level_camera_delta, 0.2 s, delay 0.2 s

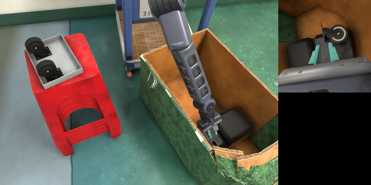R 400 1109 453, 37 87 -33, -86 18 -48, 25. Camera 1389, 1 84 54, 100 -2 0

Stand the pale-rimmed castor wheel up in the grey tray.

R510528490500500499500
